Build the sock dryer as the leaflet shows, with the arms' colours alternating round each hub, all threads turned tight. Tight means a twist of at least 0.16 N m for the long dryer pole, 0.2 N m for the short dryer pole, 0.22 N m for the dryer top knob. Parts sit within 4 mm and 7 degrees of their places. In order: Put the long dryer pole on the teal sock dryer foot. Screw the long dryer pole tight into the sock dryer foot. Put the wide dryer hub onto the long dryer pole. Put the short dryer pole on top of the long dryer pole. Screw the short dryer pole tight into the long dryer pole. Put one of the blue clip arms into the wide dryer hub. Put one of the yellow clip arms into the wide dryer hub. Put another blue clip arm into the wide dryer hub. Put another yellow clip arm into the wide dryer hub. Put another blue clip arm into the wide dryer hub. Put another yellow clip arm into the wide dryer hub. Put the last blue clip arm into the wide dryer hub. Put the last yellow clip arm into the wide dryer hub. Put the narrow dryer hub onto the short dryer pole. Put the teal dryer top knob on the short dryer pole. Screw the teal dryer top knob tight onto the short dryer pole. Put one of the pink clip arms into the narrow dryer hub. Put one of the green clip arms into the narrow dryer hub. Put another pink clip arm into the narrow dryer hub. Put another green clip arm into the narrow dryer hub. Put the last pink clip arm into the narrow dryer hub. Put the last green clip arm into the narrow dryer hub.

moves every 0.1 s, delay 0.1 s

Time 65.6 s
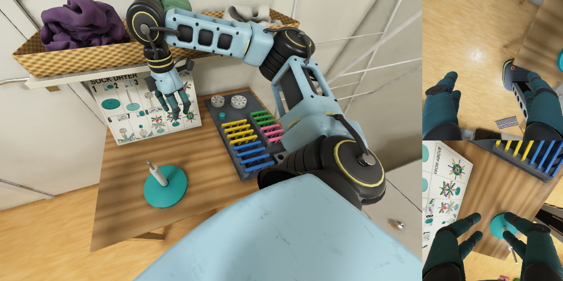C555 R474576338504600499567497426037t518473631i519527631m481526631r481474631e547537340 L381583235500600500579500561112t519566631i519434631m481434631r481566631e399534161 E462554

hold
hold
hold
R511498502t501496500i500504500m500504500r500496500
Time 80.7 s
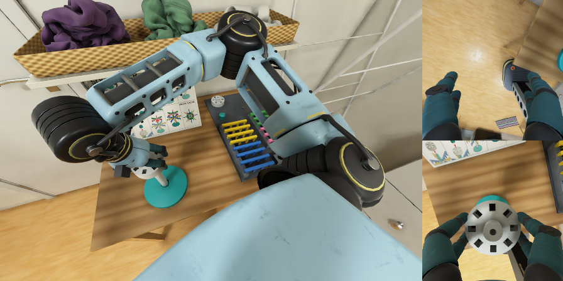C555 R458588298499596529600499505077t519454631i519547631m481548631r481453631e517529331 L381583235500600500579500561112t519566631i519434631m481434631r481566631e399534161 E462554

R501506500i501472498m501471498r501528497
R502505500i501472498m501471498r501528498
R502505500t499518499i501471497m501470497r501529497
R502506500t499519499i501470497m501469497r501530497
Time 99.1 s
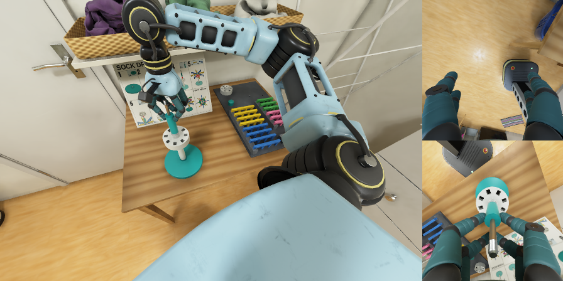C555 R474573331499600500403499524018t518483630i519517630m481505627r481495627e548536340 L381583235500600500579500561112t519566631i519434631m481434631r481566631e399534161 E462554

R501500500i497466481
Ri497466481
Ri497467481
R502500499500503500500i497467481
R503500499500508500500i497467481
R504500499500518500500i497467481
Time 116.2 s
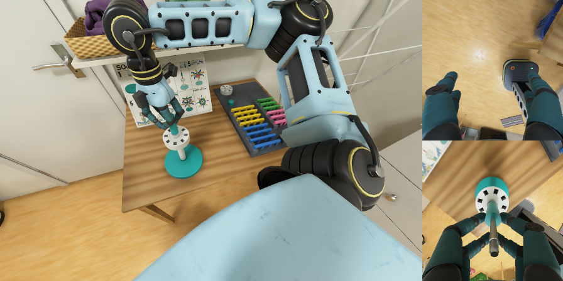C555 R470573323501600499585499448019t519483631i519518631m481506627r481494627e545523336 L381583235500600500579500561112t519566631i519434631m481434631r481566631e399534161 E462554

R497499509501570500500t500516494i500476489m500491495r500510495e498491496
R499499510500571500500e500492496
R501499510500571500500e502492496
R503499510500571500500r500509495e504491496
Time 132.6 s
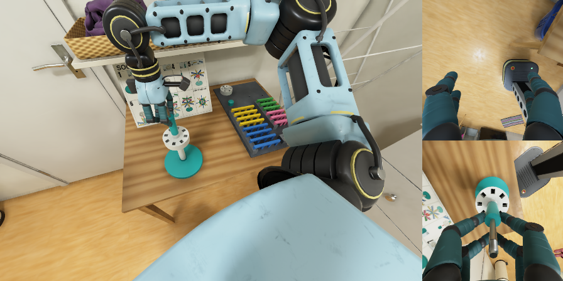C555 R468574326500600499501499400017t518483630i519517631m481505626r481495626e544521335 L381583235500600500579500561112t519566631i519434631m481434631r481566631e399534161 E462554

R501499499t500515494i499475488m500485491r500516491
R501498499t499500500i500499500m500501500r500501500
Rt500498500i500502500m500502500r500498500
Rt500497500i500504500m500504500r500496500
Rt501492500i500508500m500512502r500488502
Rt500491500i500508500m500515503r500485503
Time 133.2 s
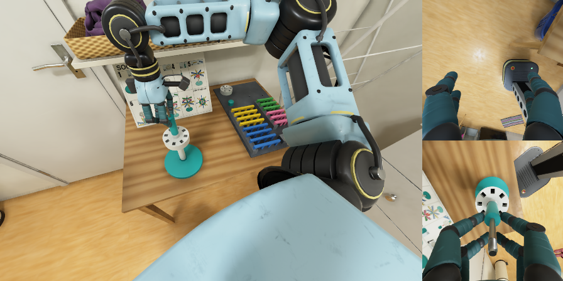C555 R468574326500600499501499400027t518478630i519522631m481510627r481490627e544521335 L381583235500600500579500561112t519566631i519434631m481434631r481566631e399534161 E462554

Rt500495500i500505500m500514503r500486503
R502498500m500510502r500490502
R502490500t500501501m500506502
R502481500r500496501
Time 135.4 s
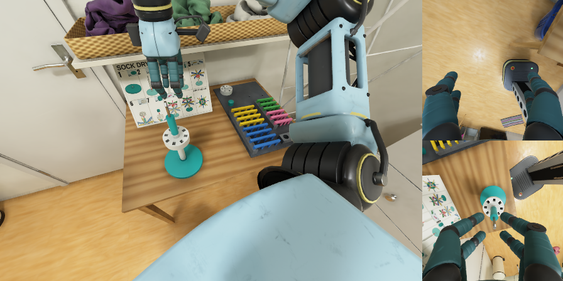C555 R484549329498600500505500400027t518478631i519521631m481521631r481479631e560517332 L381583235500600500579500561112t519566631i519434631m481434631r481566631e399534161 E462554

R559529508500495500500
R560538509499495500500
R559545509499495500500
R557549508500495500500
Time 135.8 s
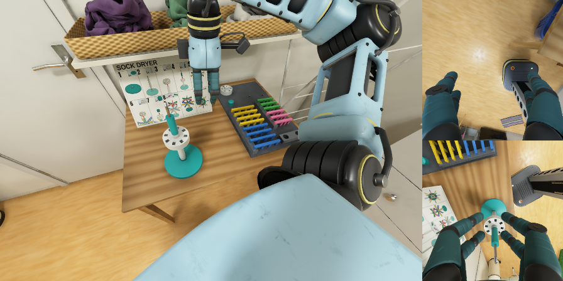C555 R502558331497600500511500401028t518478631i519522631m481522631r481479631e576527330 L381583235500600500579500561112t519566631i519434631m481434631r481566631e398534161 E462554

R555551507500495500500
R554552507500495499500
R554552507500495499500
R554552507500495499500
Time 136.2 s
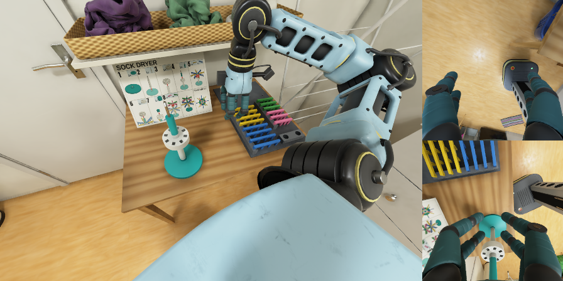C555 R521576334496600499517500401028t518478631i519522631m481522631r481479631e594544321 L381583235500600500579500561112t519566631i519434631m481434631r481566631e398534161 E462554

R555552507500495500500e534543446
R555552506500495500500e529535442
R555551506501495500500e523526441
R554550506501495500500
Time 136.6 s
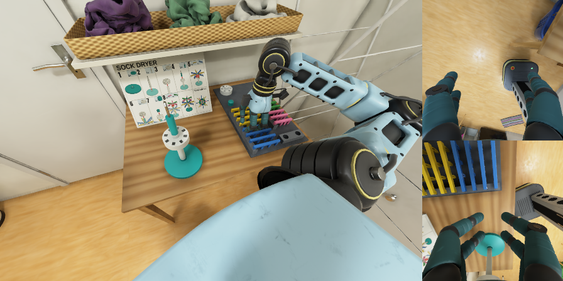C555 R540594337495600498523499403028t518478631i519522631m481522631r481478631e607560303 L381583235500600500579500561112t519566631i519434631m481434631r481566631e398534161 E462554

R550550506501495500500
R542549505501496500500
R530545504501497499500e504502477
R518539502e501502489
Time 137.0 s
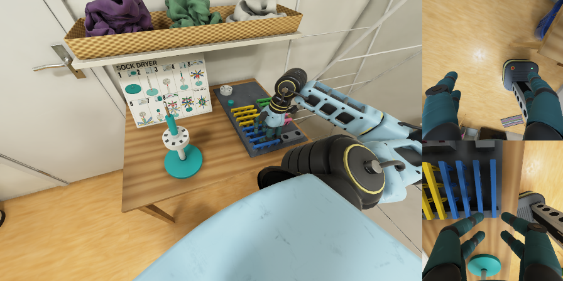C555 R558614340494600498529500404028t518478631i519522631m481522631r481478631e612564283 L381583236500600500579500561112t519566631i519434631m481434631r481566631e398534161 E462554

R508531501
R503524500
R501514499
hold
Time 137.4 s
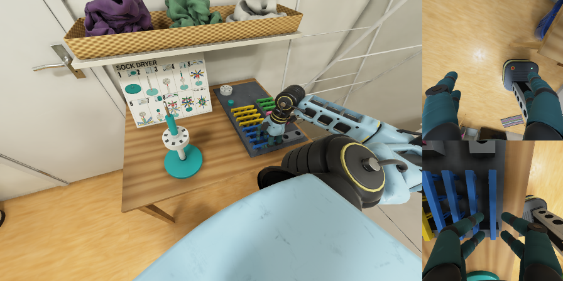C555 R561625340495600498530500405028t518478631i519522631m481522631r481478631e612564282 L381583235500600500579500561112t519566631i519434631m481434631r481566631e398534161 E462554

hold
hold
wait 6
R499500499
hold
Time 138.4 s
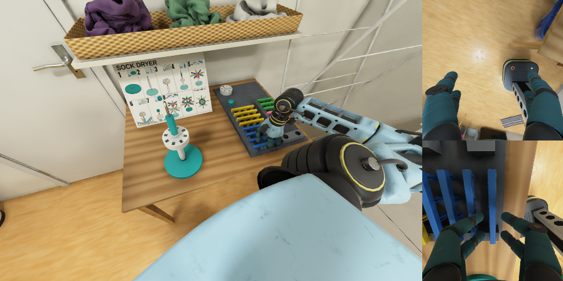C555 R562626340495600499530500405028t518478631i519522631m481522631r481478631e612564282 L381583235500600500579500561112t519566631i519434631m481434631r481566631e398534161 E462554

hold
hold
R500503500t500506500i500495500m500495500r500505500
R500507500
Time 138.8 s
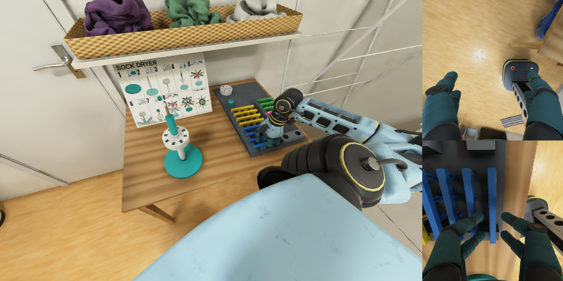C555 R561626340495600499530500405026t518479631i519521631m481521631r481479631e612564282 L381583236500600500579500561112t519566631i519434631m481434631r481566631e398534161 E462554

R500510499t500506500i500495500m500495500
R500509499t500506500i500495500m500495500r500505500
R500506499t500506500i500495500m500495500r500505500
Rt500505500i500495500m500495500r500505500
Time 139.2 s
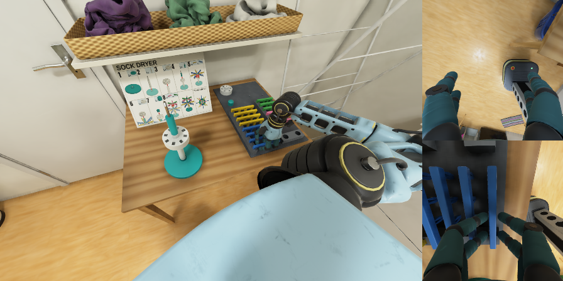C555 R561629340495600499530500405013t518486631i519516631m481516631r481485631e612564283 L381583235500600500579500561112t519566631i519434631m481434631r481566631e398534161 E462554

Ri500495500m500495500r500505500
R500499500t500505498i500494498m500494498r500505498
R500492500t500512494i500483492m500484492r500515493e500503498
R500485500500499500500t500517491i500477487m500477487r500522488e500504497
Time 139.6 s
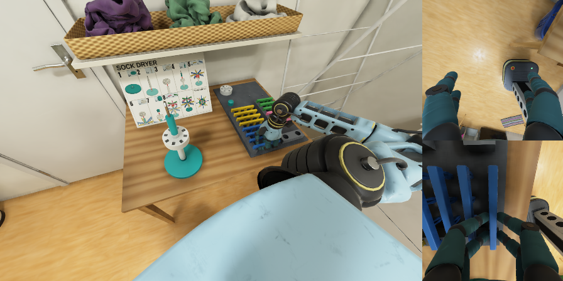C555 R561629340495600499530500405008t518489632i519513632m481513631r481488631e612563283 L381583236500600500579500561112t519566631i519434631m481434631r481566631e398534161 E462554

R497478499500496500500t500514493i500480489m500481490r500518490
R494474498500491500500i500480490r500518491
R488472497501484500500t500514493i500478489m500479490r500520490
R484471496501478501500t500515492i500476487m500478488r500521489
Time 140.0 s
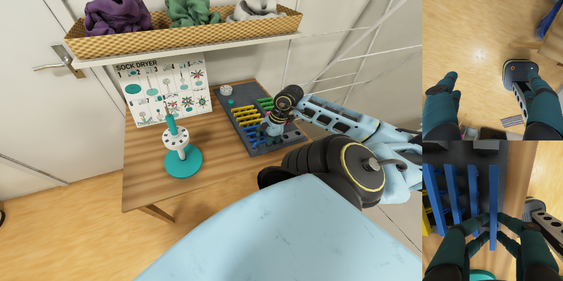C555 R559620340495600499539501408006t518490631i519512631m481512631r481489630e612564283 L381583235500600500579500561112t519566631i519434631m481434631r481566631e398534161 E462554

R480471495501473501500t500516492m500477488e498499513
R479471494501470500500r500522488
R478471494502469500500i500474486m500476487r500523488
R478472494502469500500r500523487
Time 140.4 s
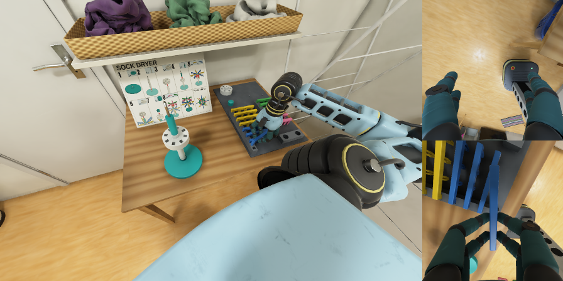C555 R553611338496600499565502424006t518490630i519512631m481512630r481489630e612563287 L381583235500600500579500561112t519566631i519434631m481434631r481566631e398534161 E462554

R478472494501469500500
R478473494501469500500e494495523
R479475494501470500500e493495523
R479477493501470501500e493495521
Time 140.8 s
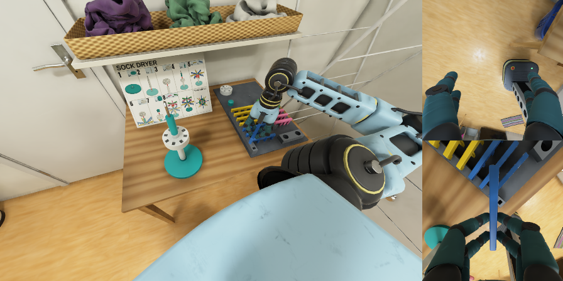C555 R544600336496600500591503458006t518490630i519512631m481512630r481489630e609560297 L381583235500600500579500561112t519566631i519434631m481434631r481566631e398534161 E462554

R479478492501470501500e491493522
R480479492501469501500
R480480491501469500500
R481481491501469500500
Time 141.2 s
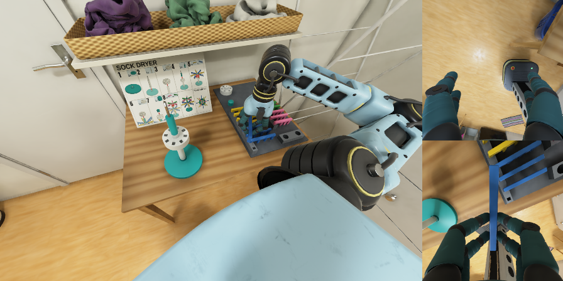C555 R537593334496600500599504490006t518490630i519512631m481512630r481489630e607558303 L381583235500600500579500561112t519566631i519434631m481434631r481566631e398534161 E462554

R481482490501469500500
R481483490501470501500
R481484490501470501500
R481484490501470501500
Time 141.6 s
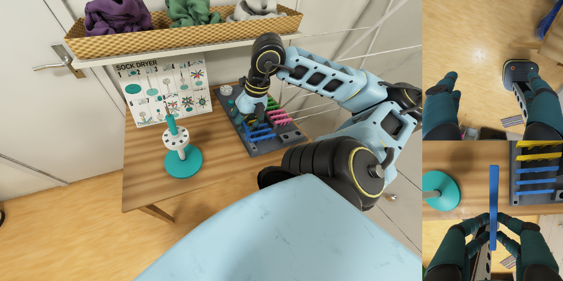C555 R529586330496600500594504533006t518490630i519512631m481512630r481489630e602552312 L381583235500600500579500561112t519566631i519434631m481434631r481566631e398534161 E462554

R482485490501469500500
R482485490501469500500
R482486489501469500500
R482486489501470500500
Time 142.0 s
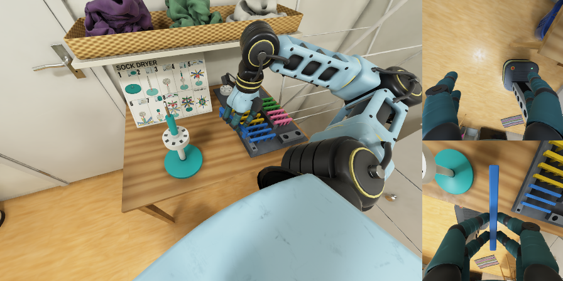C555 R522581327497600500575502566006t518490630i519512631m481512630r481489630e597547319 L381583235500600500579500561112t519566631i519434631m481434631r481566631e398534161 E462554

R482487489501470500500
R482487489501470500500
R482488489501469501500
R483489489501469501500e484483510
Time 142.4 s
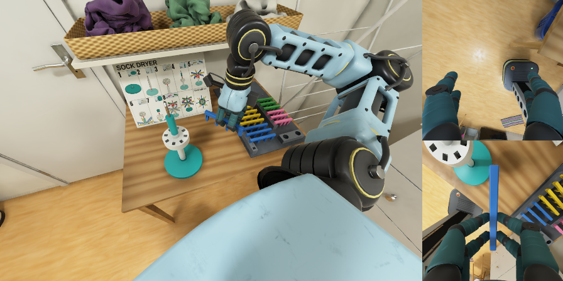C555 R516577324497600501549501587006t518490630i519512631m481512630r481489630e592543323 L381583235500600500579500561112t519566631i519434631m481434631r481566631e398534161 E462554

R483490489500469500500
R482490489501470500500
R481491489501470500500i500474485m500475486
R481492489501469500500
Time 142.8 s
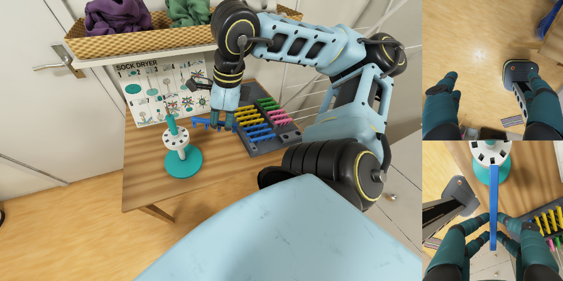C555 R509573320497600501513500599006t518490630i519512631m481512630r481489630e586537327 L381583235500600500579500561112t519566631i519434631m481434631r481566631e398534161 E462554

R481493490500469500500
R482494490500469500500
R481495490501470501500
R481497490501470501500
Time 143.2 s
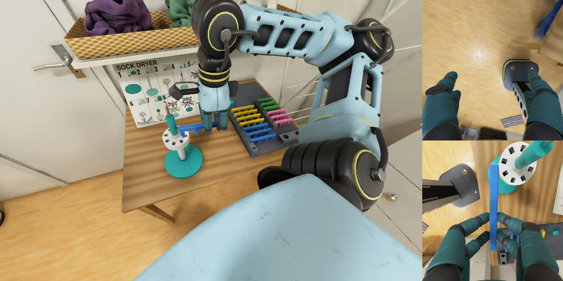C555 R502571316498600500470499595006t518490630i519512631m481512630r481489630e576532332 L381583235500600500579500561112t519566631i519434631m481434631r481566631e398534161 E462554

R480498491501469500500e478490507
R480500491501469500500e477490506
R479502492501469500500
R479504492501470500500
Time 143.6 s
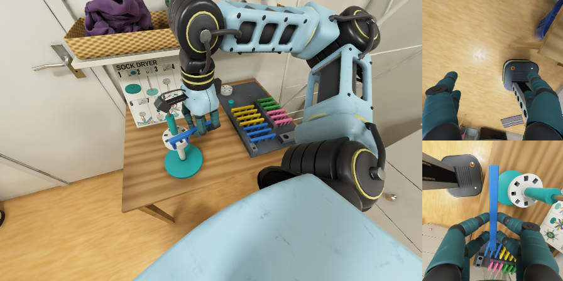C555 R495571314498600501440498580006t518490630i519512631m481512630r481489630e570529334 L381583235500600500579500561112t519566631i519434631m481434631r481566631e398534161 E462554

R479507492501470500500
R478510493501470500500
R478512493501469500500
R477514494501469500500e473500504
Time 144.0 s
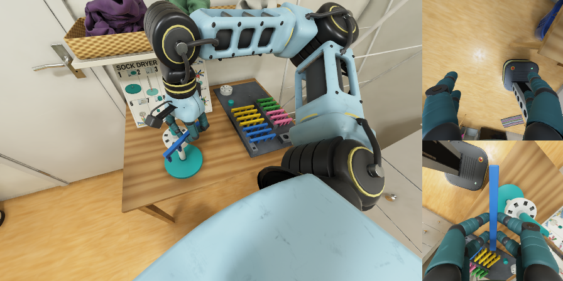C555 R487573311498600501415498553006t518490630i519512631m481512630r481489630e560528336 L381583235500600500579500561112t519566631i519434631m481434631r481566631e398534161 E462554

R477515494501469500500
R477517494500470500500
R479517494500472500500
R482517495500475501500
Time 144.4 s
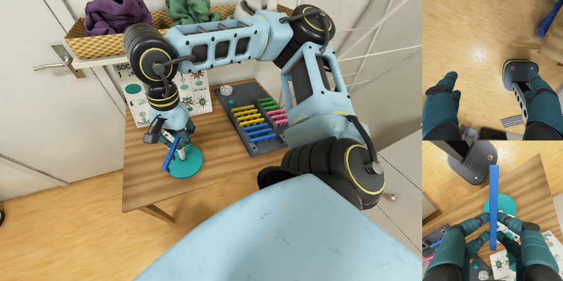C555 R478579309499600501401499517006t518490630i519512631m481512630r481489630e551529338 L381583235500600500579500561112t519566631i519434631m481434631r481566631e399534161 E462554

R488517497501482501500
R493517498501489501500
R497512499
R500505499500498500500
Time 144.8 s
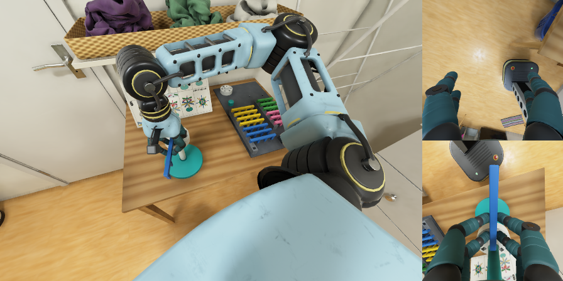C555 R473586308498600502400498495006t518490630i519512631m481512630r481489630e544532339 L381583235500600500579500561112t519566631i519434631m481434631r481566631e399534161 E462554

hold
hold
hold
R501500500500500501500
hold
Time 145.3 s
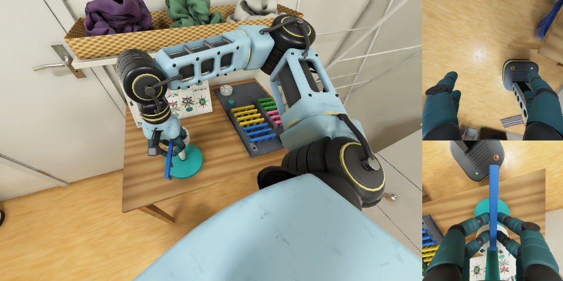C555 R473586308498600501400499495006t518490630i519512631m481512630r481489630e544532339 L381583235500600500579500561112t519566631i519434631m481434631r481566631e399534161 E462554

hold
hold
hold
hold
R502499500
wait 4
R501500499500502500500
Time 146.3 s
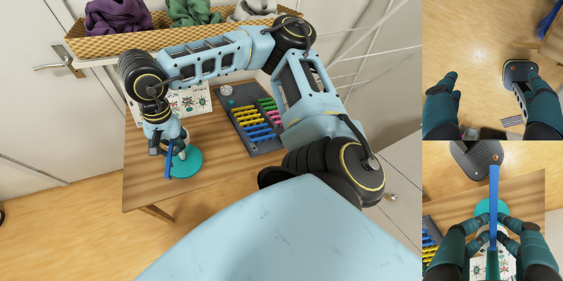C555 R473586308498600501400498495006t518490630i519512631m481512630r481489630e544532339 L381583235500600500579500561112t519566631i519434631m481434631r481566631e399534161 E462554

R500500499500504500500
R498501499500506499500
R498501499500506499500i500473484m500474485
R499502499500504500500
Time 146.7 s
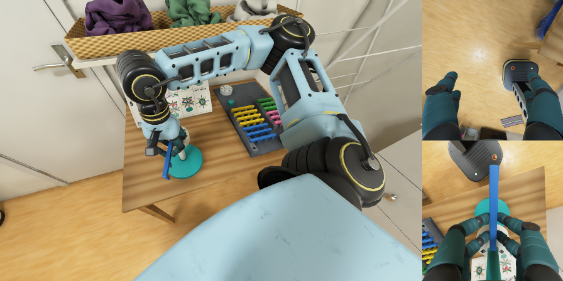C555 R472587308499600501400499501006t518490630i519512630m481511630r481489630e543532339 L381583235500600500579500561112t519566631i519434631m481434631r481566631e399534161 E462554

R500502500
R501503500
R502503500
R502503500
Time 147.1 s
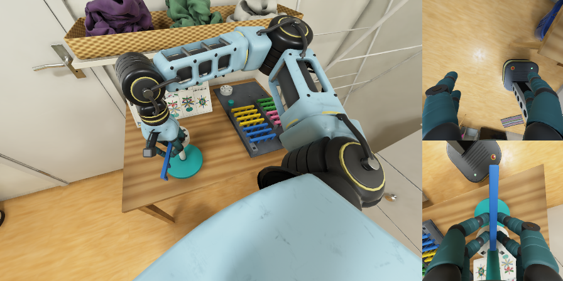C555 R472587308498600501400498502006t518490630i519512630m481511630r481489630e543532339 L381583235500600500579500561112t519566631i519434631m481434631r481566631e399534161 E462554

R501503500
R501503500
hold
R502502500
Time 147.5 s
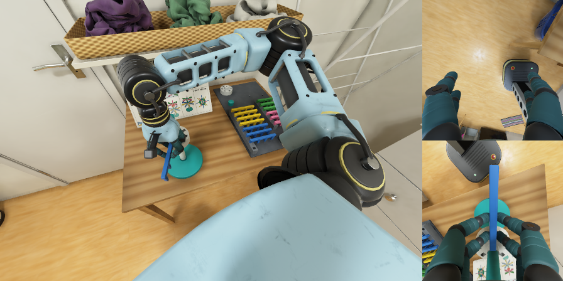C555 R472588308498600501400498502006t518490630i519512630m481511630r481489630e543533339 L381583235500600500579500561112t519566631i519434631m481434631r481566631e399534161 E462554

R502504500
R501506500e500499500
R501499500
hold
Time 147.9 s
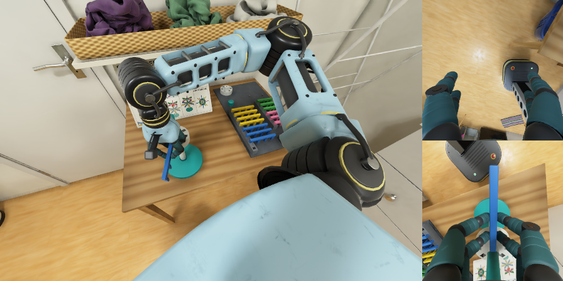C555 R472589308498600502400498502006t518490630i519512630m481511630r481489630e543533340 L381583236500600500579500561112t519566631i519434631m481434631r481566631e398534162 E462554

hold
hold
hold
hold
Rt500517492i500471483m500473484r500525487
